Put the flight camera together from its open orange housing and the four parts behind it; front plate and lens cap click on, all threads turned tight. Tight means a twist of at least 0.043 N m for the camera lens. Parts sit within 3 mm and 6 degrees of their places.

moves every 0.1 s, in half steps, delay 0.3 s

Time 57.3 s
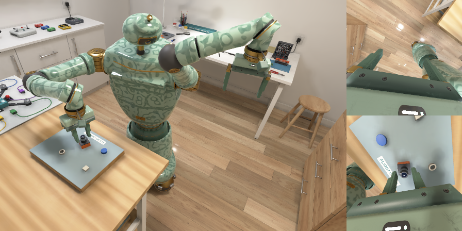C539 R422658397500600500431500428038e366621439 L570594406500600500403500525110e505571414

R501488502
R500470500
R519464494
R551474483
R580496471
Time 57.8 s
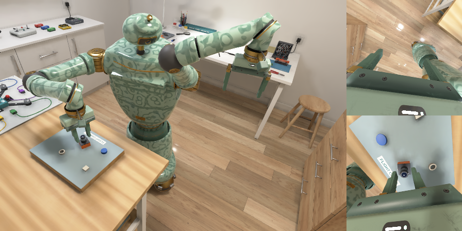C539 R422657398500600500431500428038e366621439 L570594406500600500403500525110e505571414

R592518467
R580530471
R556530479
R529522488
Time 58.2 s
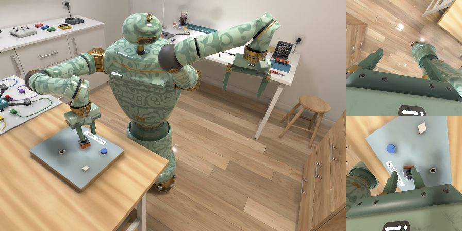C539 R431652394500600500431500428038e374617433 L570594406500600500403500525110e505571414

R512514495
hold
hold
hold
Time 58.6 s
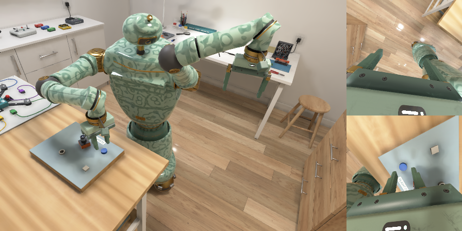C539 R444658389500600500431500428038e385620428 L570594406500600500403500525110e505571414

R501514504
R502528506
R501534504e501532502
R501530502
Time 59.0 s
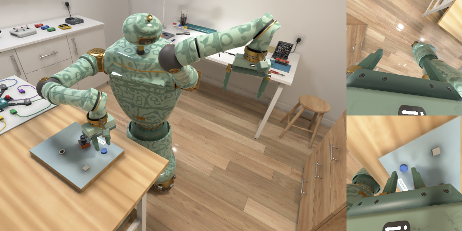C539 R444659389500600500431500428038e385620428 L570594406500600500403500525110e505571414

R501522502
R500514500
hold
hold
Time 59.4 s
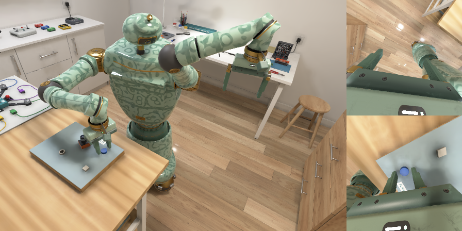C539 R444665390500600500431500428038e385626428 L570594406500600500403500525110e505571414

R500498503500500500478
hold
hold
hold
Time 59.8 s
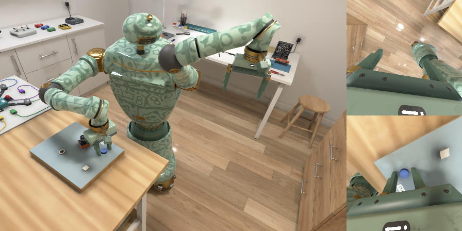C539 R444667389500600500431500428038e385627428 L570594406500600500403500525110e505571414

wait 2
R494480502
R484460506
R457442518
R431436527
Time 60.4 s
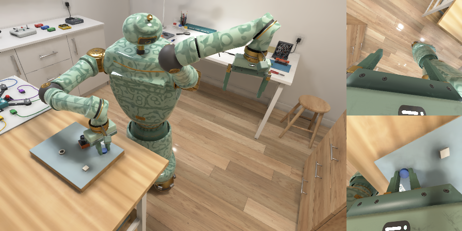C539 R444667390500600500431500428024e385627428 L570594406500600500403500525110e505571414

R412434532
R411444534
R435474526
R463504515
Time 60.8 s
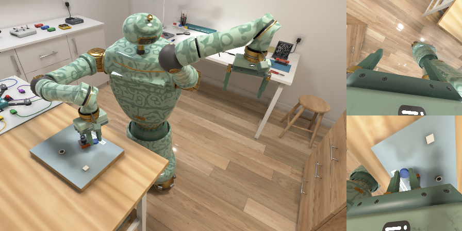C539 R434655393500600499431500428024e378620431 L570594406500600500403499525110e505571414

R485516507
R497512503
hold
R500500500
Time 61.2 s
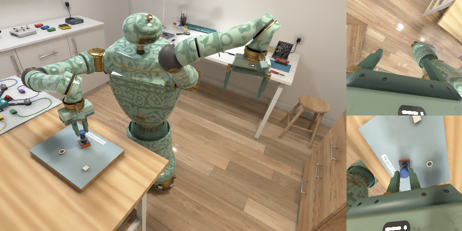C539 R422651398500600500431500428024e367617438 L570594406500600500403499525110e505571414

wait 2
R500502500
R502508499
R503510500
R501506502
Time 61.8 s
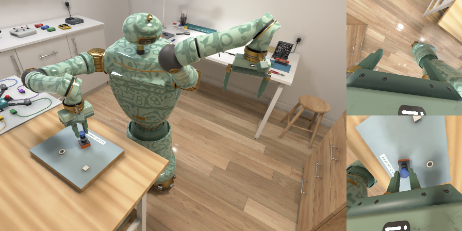C539 R422652398500600500431500428024e366618439 L570594406500600500403500525110e505571414

R500506503
R498506501
R500508500
R500508500
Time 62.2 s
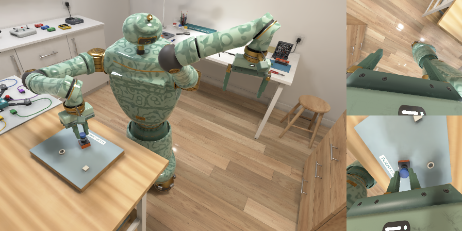C539 R422654397500600500431500428024e366619439 L570594406500600500403500525110e505571414

hold
hold
R501500502
hold
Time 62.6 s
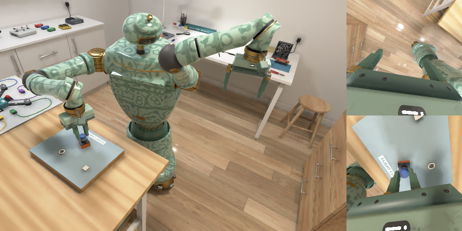C539 R422656397500600500431500428024e366620439 L570594406500600500403500525110e505571414

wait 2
R500508500
R500516500
R498520501
R498524501
R498526501
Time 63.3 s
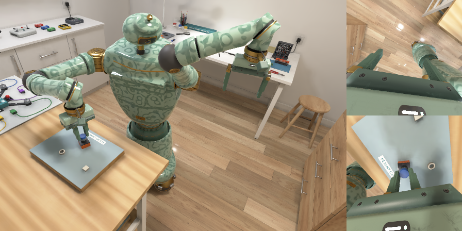C539 R422656397500600500431500428024e366620439 L570594406500600500403500525110e505571414

R498522501
R498512501
R498502501
R500496503
